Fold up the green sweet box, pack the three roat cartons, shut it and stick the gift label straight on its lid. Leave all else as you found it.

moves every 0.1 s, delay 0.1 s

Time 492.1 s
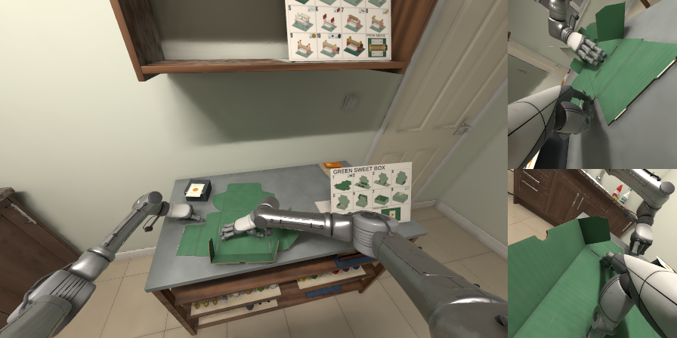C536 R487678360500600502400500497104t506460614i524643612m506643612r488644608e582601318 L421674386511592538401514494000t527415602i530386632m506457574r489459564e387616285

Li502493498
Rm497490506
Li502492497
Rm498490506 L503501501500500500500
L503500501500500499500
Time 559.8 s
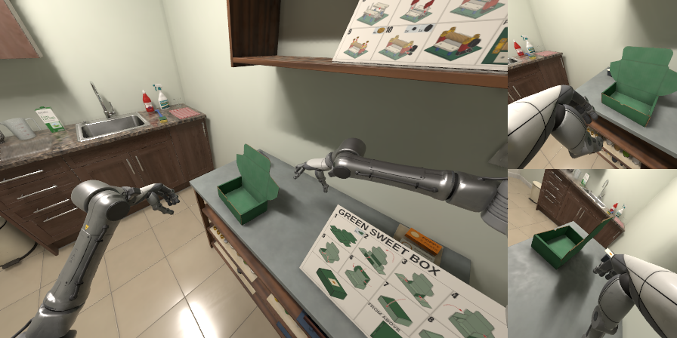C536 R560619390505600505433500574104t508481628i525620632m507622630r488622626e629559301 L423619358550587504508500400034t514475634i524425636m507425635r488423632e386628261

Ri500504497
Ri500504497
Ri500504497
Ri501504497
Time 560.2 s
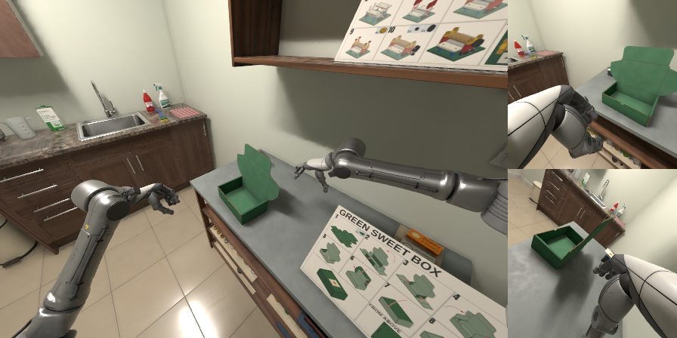C537 R561619390505600505433500574104t508481628i524620632m507622630r488622626e630559300 L423619358550586504508500400034t514475634i524425636m507425635r488423632e387628260

Ri501504497
Ri501504497
Ri500504497
Ri500504497
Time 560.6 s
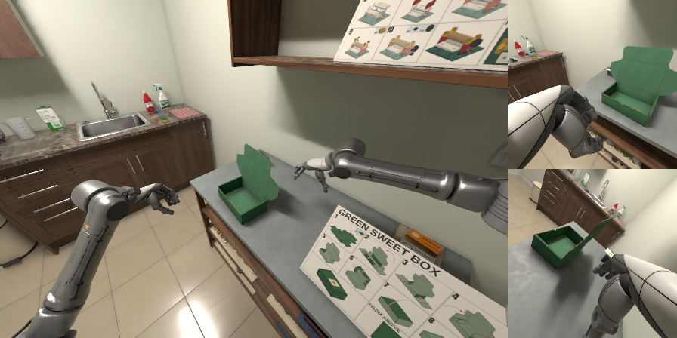C537 R561619390505600505433500574104t508481628i525620632m507622630r488622626e630559300 L423619358550586504508500400034t514475634i524425636m507425635r488423632e386628260

Ri500504497
R506501495t500499500i500504497m500501499r500502499
R516505488t500496499i500506495m500504497r500504497
R528510480500499500500
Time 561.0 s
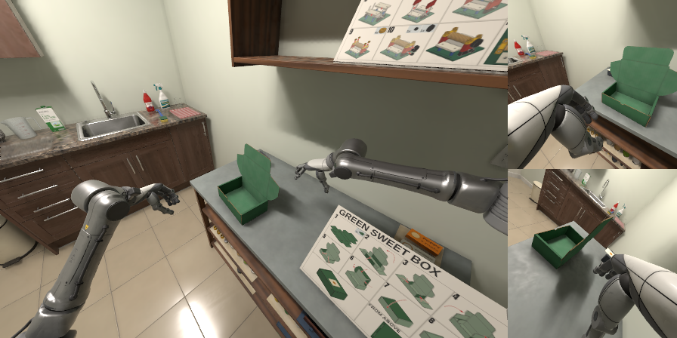C537 R565621387505600505433500574104t507478627i525623630m507624628r488625624e632558298 L423619358550586504508500400034t514475634i524425636m507425635r488423632e387628260

R537513473500498500500
R543515469500498500500
R544516468500498500500
R544516469500498500500
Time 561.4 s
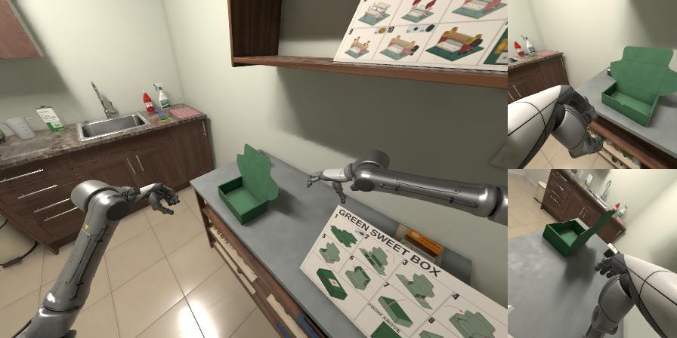C536 R580627377505600505431499572104t507477627i525626627m507626627r488626623e642556284 L423619358550586504508500400034t514475634i524425636m507425635r488423632e386628260

R544516470
R543516469499498500500
R543516469
R544516469500498500500
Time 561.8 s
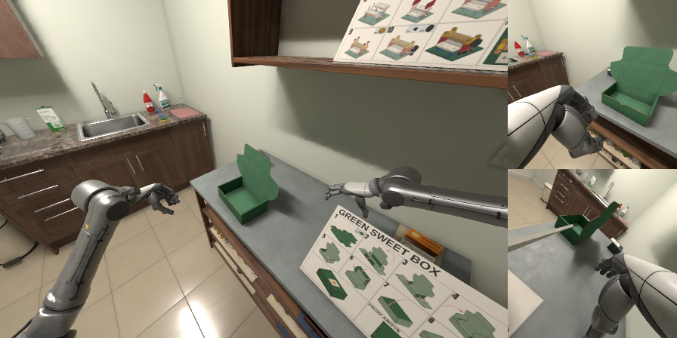C536 R600635363504600505429499570104t507477627i525626627m507626627r488626623e648551271 L423619358550586504508500400034t514475634i524425636m507425635r488423632e386628261

R544516469
R544516469499498499500
R543516469499498499500
R542516469
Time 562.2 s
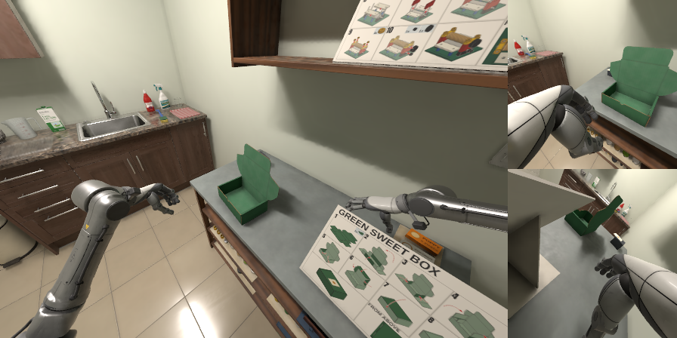C536 R616641352504600505427500568104t507477627i525626627m507626627r488626623e651546260 L423619358550586504508500400034t514475634i524425636m507425635r488423632e386628261

R543516469500499500500
R543516469500498500500e502495488
R543516469499498500500e502499489
R541517468499498499500
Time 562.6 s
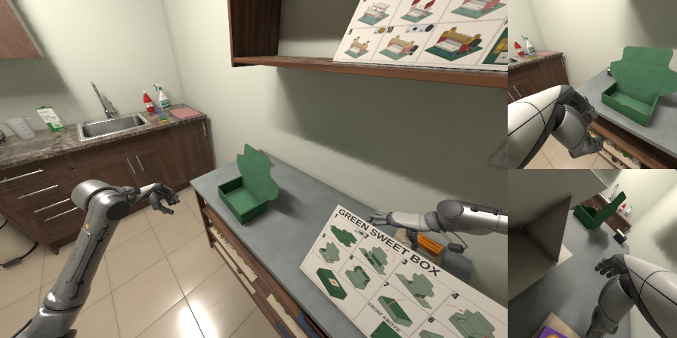C536 R636649338504600506425499567104t507477627i525626627m507626627r488626623e652543253 L423619358550586504508500400034t514475634i524425636m507425635r488423632e386628261

R538520464499498499500
R532519465500498500500
R526516471500498500500
R517511480
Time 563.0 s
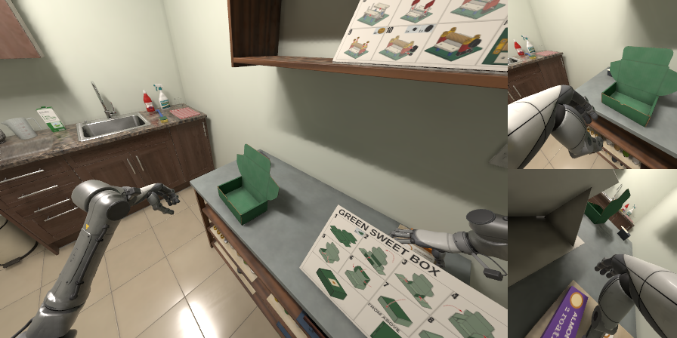C536 R648656326504600506424499565104t507477627i525626627m507626627r488626623e653545248 L423619359550586504508500400034t514475634i524425636m507425635r488423632e386628261

hold
R501500497
hold
hold
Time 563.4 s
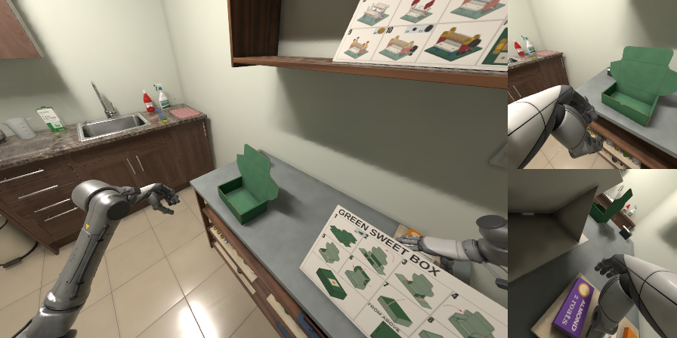C536 R650657324504600506424500564104t507477627i525626627m507626627r488626623e653546248 L423619359550586504508500400034t514475634i524425636m507425635r488423632e386628261

R497512496
R495525493
R496527494
R499520497
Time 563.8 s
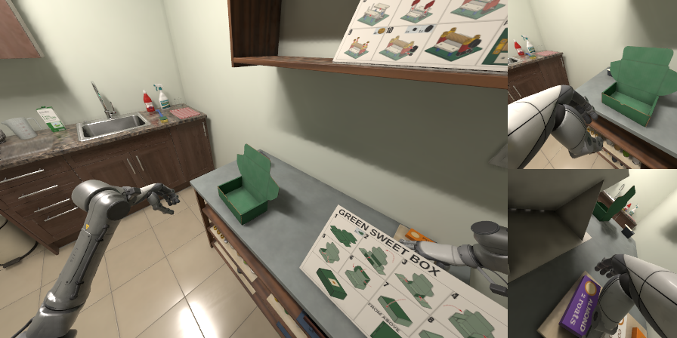C536 R649666322504600505424500564104t507477627i525626627m507626627r488626623e653552248 L423619359550586504508500400034t514475634i524425636m507425635r488423632e386628261

R499514499
R499511499e499509506
hold
R499501499
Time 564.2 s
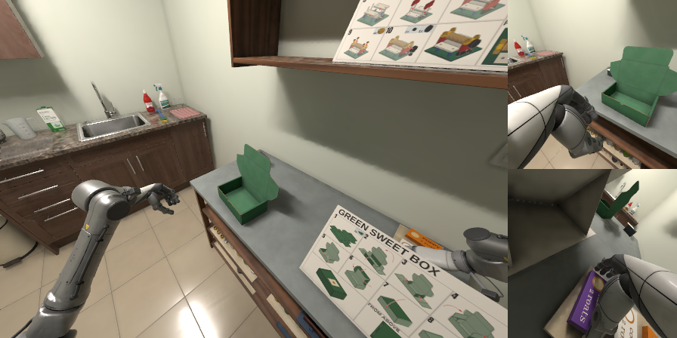C536 R649670322504600506423500564104t507477627i525626627m507626627r488626623e653556250 L423619359550586504508500400034t514475634i524425636m507425635r488423632e386628261

hold
Rt500501500i500497502m500499501r500499501
Rt501504501i500494504m500495503r500496503
Ri500494504r500495503
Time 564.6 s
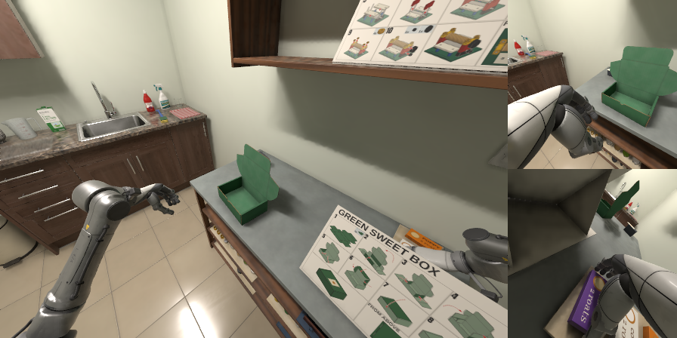C536 R649671322504600505424500564104t508479627i525622630m507623629r489624625e653556250 L423619359550586504508500400034t514475634i524425636m507425635r488423632e386628261

Rt501504502i500494504m500495503r500495503
Rt500504503i500493504m500496503r500495503
Ri500492504m500496503r500496503
Rt500500499i500497501m500495503r500496503
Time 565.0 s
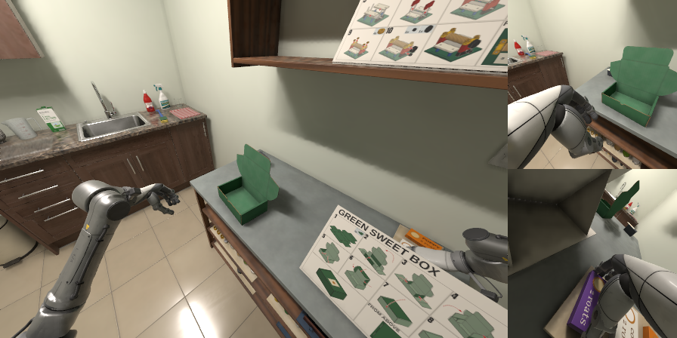C536 R649671322504600505424500564104t508483630i525615634m507618632r489618629e653556250 L423619359550586504508500400034t514475634i524425636m507425635r488423632e386628261

Rt500497498m500495503r500495503
Rt500498498m500495502r500494502
Rt500502501m500495501r500494501
Rt501505503m500495500r500495500
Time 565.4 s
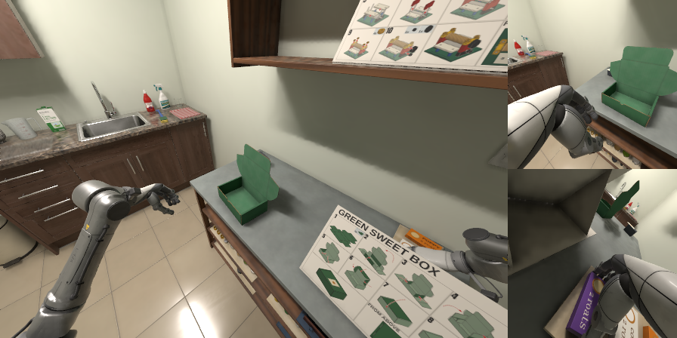C536 R649671322504600505424500564104t508483629i525615634m507612635r489611631e653556250 L423619359550586504508500400034t514475634i524425636m507425635r488423632e386628261

Rm500495500r500495500
Rt500501500m500494500r500499500
Rt500504501i500498501m500499501r500499500
Rt500508502i500495502m500498501r500498501
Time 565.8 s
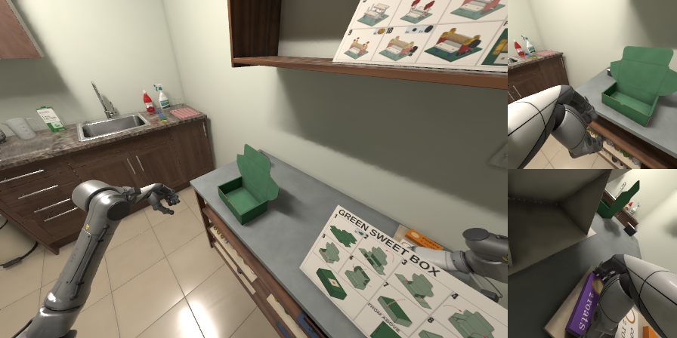C536 R649671322504600505424500564104t508484630i525614634m507610635r489610631e653556250 L423619359550586504508500400034t514475634i524425636m507425635r488423632e386628261

Rt500513503i500493502m500497501r500497501
Rt499511502m500495500
R499496499t499509502m500494500
R499492500t499507501
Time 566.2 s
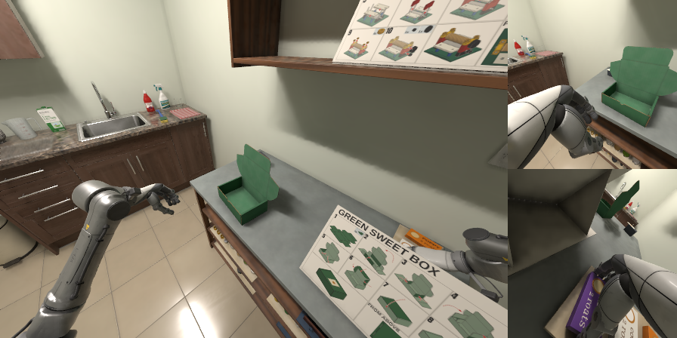C536 R649670322504600505424500564104t509488631i525612635m507611635r489611631e653555250 L423619359550586504508500400034t514475634i524425636m507425635r488423632e386628261

R499483500t499507501
R498478499t499507501
R499482498t498507501
Rt498507501
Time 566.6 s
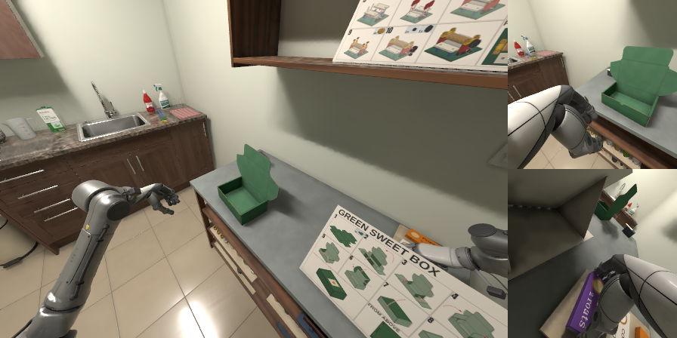C536 R649663322505600505424500564104t509488631i525612635m507611635r489611631e653550248 L423619359550586504508500400034t514475634i524425636m507425635r488423632e386628261

Rt498507501
Rt498507501
R498497501t498507501
R492491509t498507501
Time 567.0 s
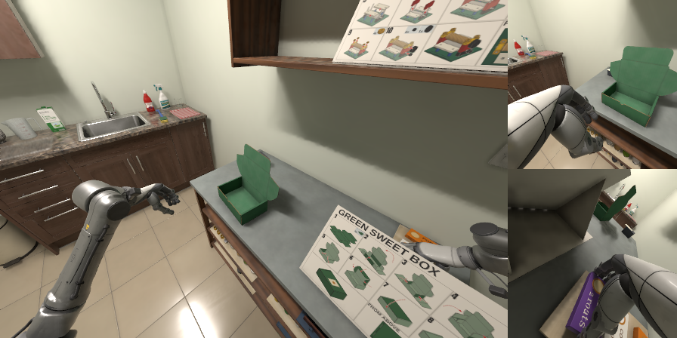C536 R648663323504600505424500565104t509488631i525612635m507611635r489611631e653550248 L423619359550586504508500400034t514475634i524425636m507425635r488423632e386628261

R485483518t498507501
R477476528t497507501
R471472534t497506501
R464472536t497506501
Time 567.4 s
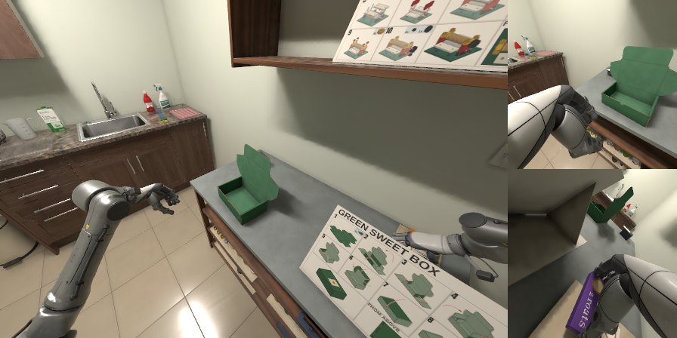C536 R639654335504600505424500565104t508487631i525612635m507610635r489611631e653547252 L423619359550586504508500400034t514475634i524425636m507425635r488423632e386628261

R460474533500501500500t497507501
R457476531500502500500t497507501
R455477530501503500500t497507501
R455477530501503500500t497506501m500494501
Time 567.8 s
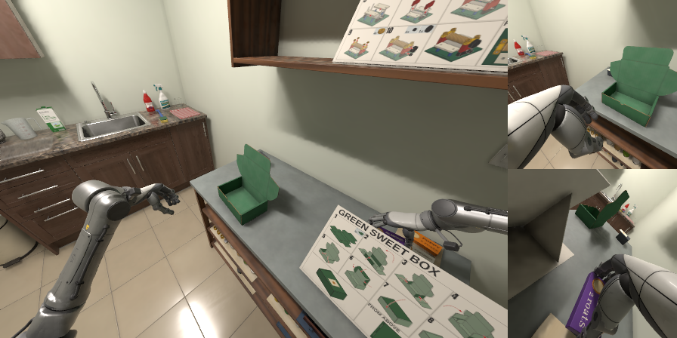C536 R624646347505600505425501566104t508487631i525612635m507610635r489611631e651545258 L423619358550586504508500400034t514475634i524425636m507425635r488423632e386628261

R455477530501503500500t497506500e494501523
R455478530t497507501
R455478530501503500500t497507500r501496501
R456478529500503501500t497507501
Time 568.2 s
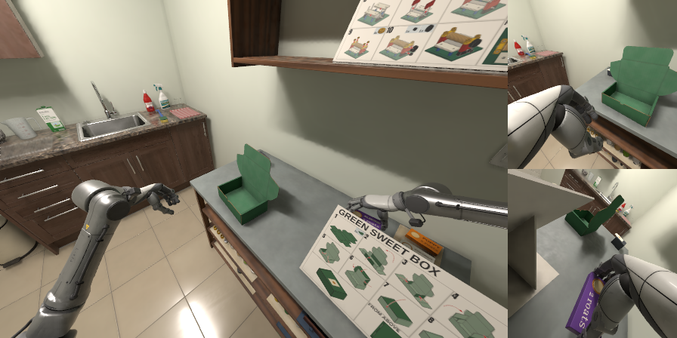C536 R604636361505600505428501569104t508487631i525611635m507610635r489610631e649546267 L423619358550586504508500400034t514475634i524425636m507425635r488423632e386628261

R456478529501503501500t496507501
R456478529501503500500t496507501
R455478529501503500500t496507501
R456477530500503500500t496507501
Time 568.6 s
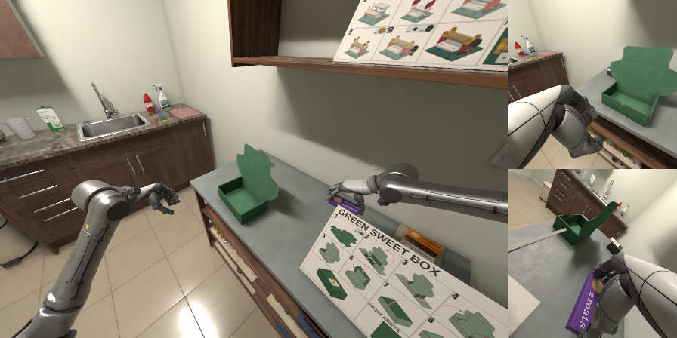C536 R588628372505600505431500572104t508487631i525611635m507610635r489610632e644551279 L423619358550586504508500400034t514475634i524425636m507425635r488423632e386628261

R455478530500503500500t496506501r500497501
R454479527501503500500t496507501
R453482519501503500500t496507501e478505533
R453490497501503500500t496507500e485506521
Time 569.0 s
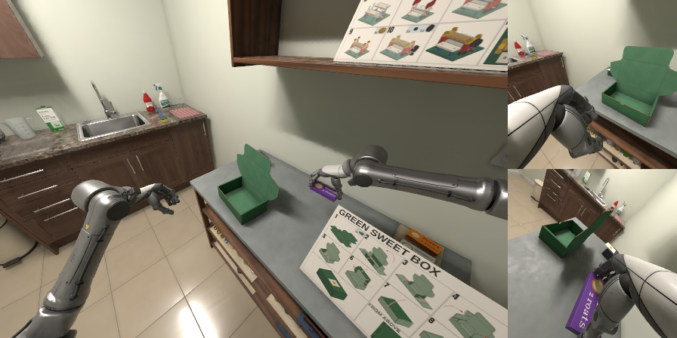C537 R567619384506600504434501575104t508487631i525612635m507610635r489611632e636554293 L423619358550586504508500400034t514475634i524425636m507425635r488423632e386628260

R455500476501503500500t496506500
R457506463t496506500i500496501
R458509460500502501500t496506501
R458509460500503501500t496506501
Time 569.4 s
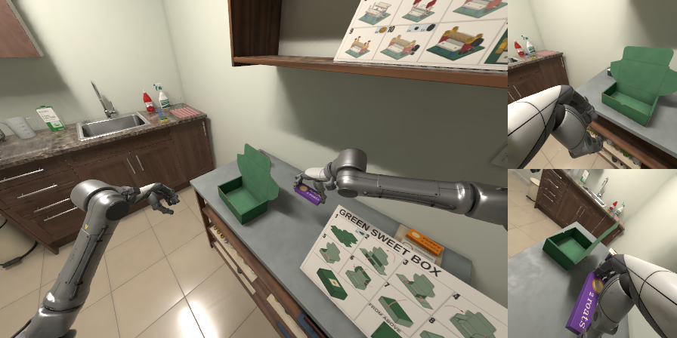C536 R551621372506600505437500577104t508487631i525611635m507610636r489610632e634560296 L423618358550586504508500400034t514475634i524425636m507425635r488423632e386628261

R457510462500503500500t496507501
R456511469500503500500t496507501r500498500
R455512479499503500500t496507501
R456514502t496507501
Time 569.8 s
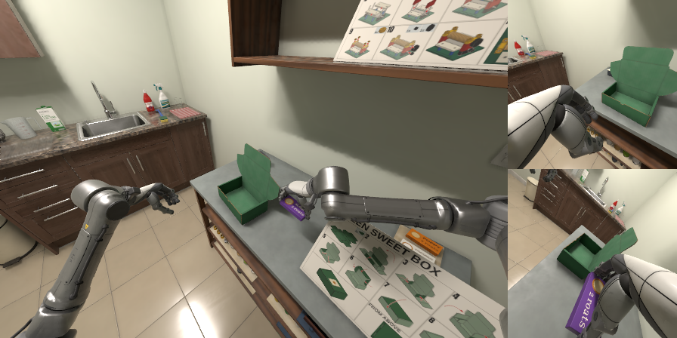C536 R531627359506600504441500581104t508487631i525611635m507610636r489611632e627572301 L423619358550586504508500400034t514475634i524425636m507425635r488423632e386628261

R459515524500501500500t497507501r500497501
R461516537500501500500t497507500r500496501
R462516539t497506500e455512529
R462515539t496506501r500497501e455509526
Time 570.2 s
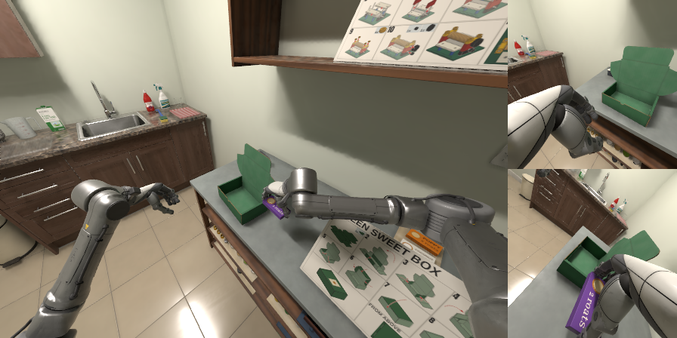C537 R517633372506600503442501581104t509488631i525611635m507610635r489611632e610579313 L423619358550586504508500400034t514475634i524425636m507425635r488423632e387628260

R463514539t496506501e454509523
R463515538t496507501e452510521
R463515539t497507501r500498500e450508519
R463515540t497507501e447506517
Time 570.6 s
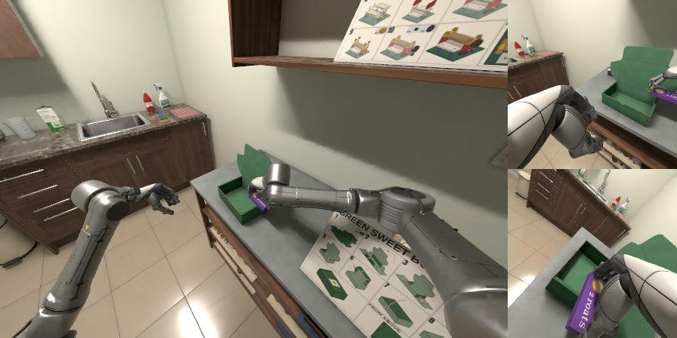C537 R499641390506600503442501581104t508487631i525611635m507610636r489611632e590582322 L423619358550586504508500400034t514475634i524425636m507425635r488423632e387628260

R463515540t497507501e444505514
R465518539t497506501r500497501e441506511
R468522537t497506501e439506507
R477532533t497506501
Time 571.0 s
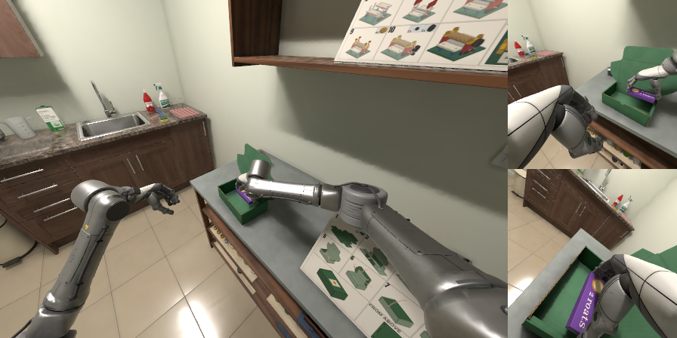C537 R486648404507600502442502581104t508487631i525611635m507610635r489611632e567584327 L424619358550586504508500400034t514475634i524425636m507425635r488423632e387628260

R486541527t497507501r500498500
R496545516t497507500i500496501
R501541506t497507500
R504529501t497506501r500496501
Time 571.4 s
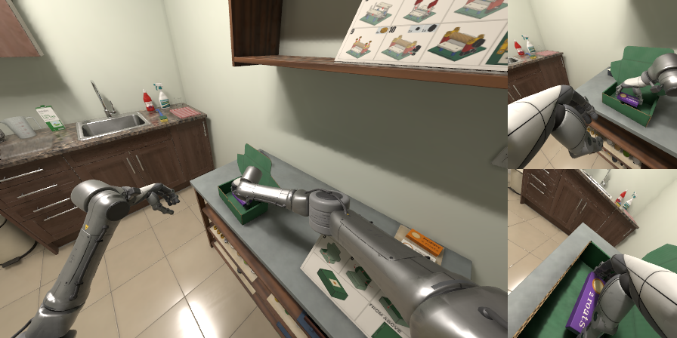C537 R482668412506600503442501581104t509488631i525611635m507610635r489611632e549591324 L424619358550586504508500400034t514475634i524425636m507425635r488423632e387628260

R503516500t497506501i500495502
R503507499t497506501
R502504498t497507501i500496501r500498500
Rt497507501i500495501
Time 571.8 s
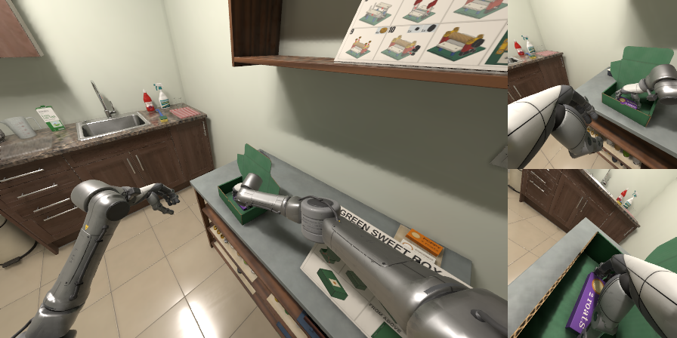C537 R482671412506600504442500581104t508487631i525611635m507610636r489610632e546594323 L424619358550586504508500400034t514475634i524425636m507425635r488423632e387628260

Rt497507501
Rt497507501r500496501
Rt497507501
Rt498505501i500497501m500496501r500497501
Rt499502500i500499500m500499500r500499500
Rt500500499i500501500m500501500r500501500
Rt500500499
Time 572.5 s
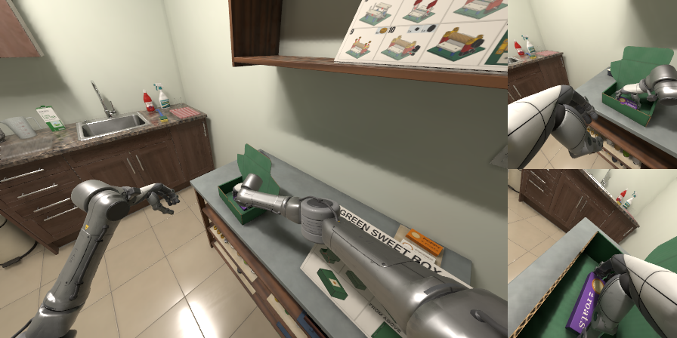C537 R482671412506600504442500581104t508486630i525613634m507611635r489611631e546594323 L424619358550586504508500400034t514475634i524425636m507425635r488423632e387628260

Rt500499499m500501500r500501500
Ri500501500m500501500r500501500
Rt500497499i500502499m500503499r500503499
Rt499493497i500508496m500510495r500509496
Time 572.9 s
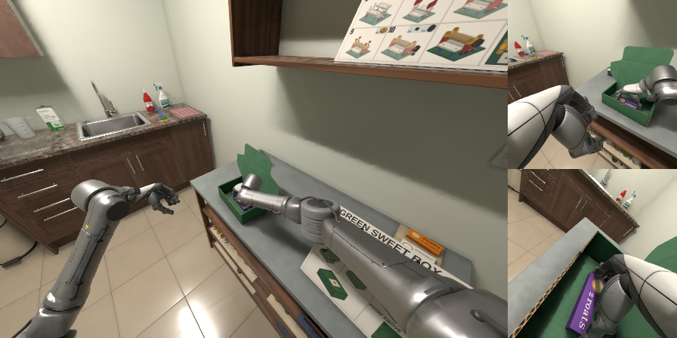C537 R482671412506600504442500581104t508484629i526615634m507612635r489613631e546594323 L424619358550586504508500400034t514475634i524425636m507425635r488423632e387628260

R501499498t499489496i499508494m499514492r500509495
Rt499492497i499515489r500508494
Rt500497499i500509493m500505497r500507495
Rt500501500i500504497m500501499
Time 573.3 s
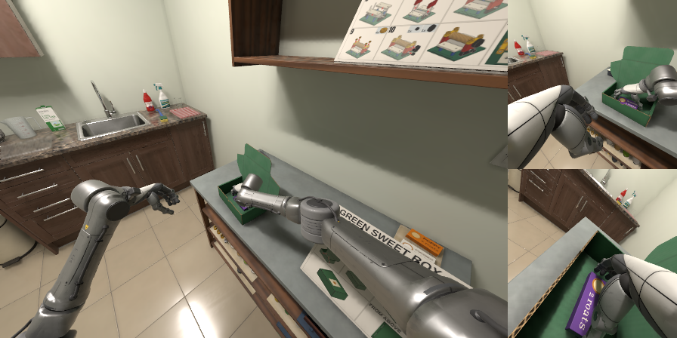C537 R482672412506600504442500581104t507475626i525627625m507626628r489625624e545594323 L424619358550586504508500400034t514475634i524425636m507425635r488423632e387628260

R501497498t500502500i500499501
R501492498
R502484498i500499501
R502472498
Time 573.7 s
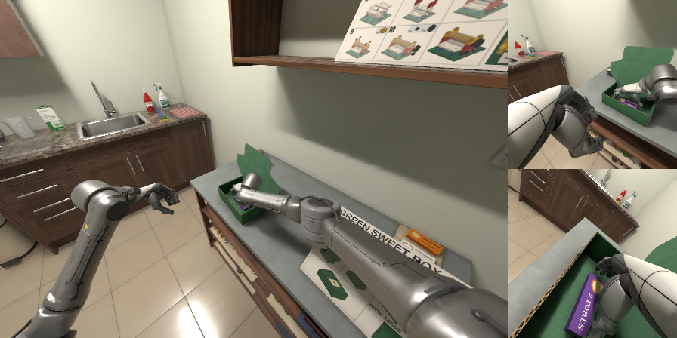C537 R482668412506600504442500581104t507478626i525626627m507626627r489626623e548593323 L424619358550586504508500400034t514475634i524425636m507425635r488423632e387628260

R503462496t500499500e520482510
R510454491e535478511
R519452483
R529460472
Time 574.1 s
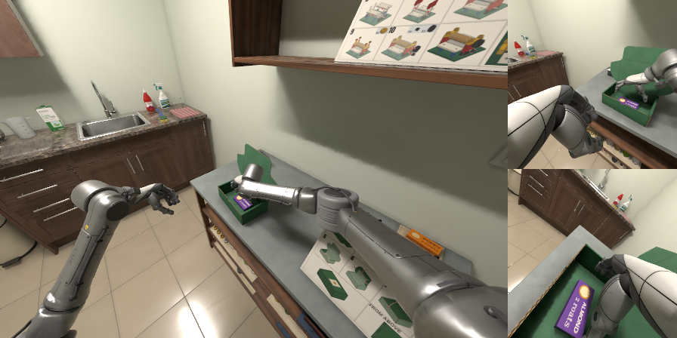C537 R487649408506600505442499581104t507477626i525626627m506626627r489627623e563585327 L424619358550586504508500400034t514475634i524425636m507425635r488423632e387628260

R534470463
R537479457
R537482456
R538484455e552493484
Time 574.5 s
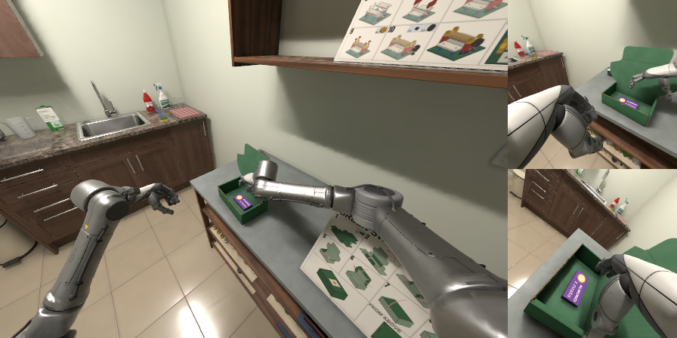C537 R499641393506600505442499581104t507477626i525626627m506626627r489627623e587584323 L423619358550586504508500400034t514475634i524425636m507425635r488423632e387628260

R538484456e549491483
R538483456e547489481
R537484456e544490479
R537483456e544488476
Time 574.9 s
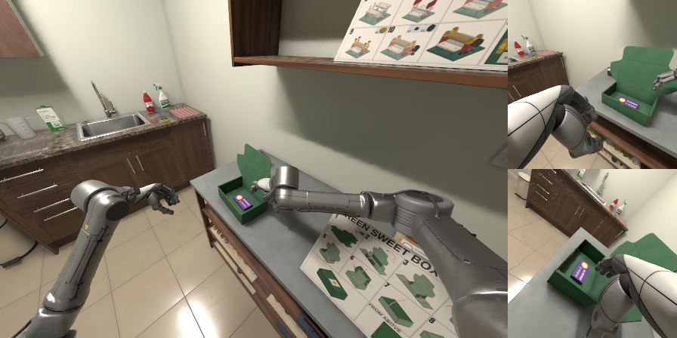C537 R516634373506600505442499581104t507477626i525626627m506626627r489627623e607580315 L423619358550586504508500400034t514475634i524425636m507425635r488423632e387628260

R538484456e542487474
R539484458e541484472
R540485464e539481471
R543488488499500499500e531478476
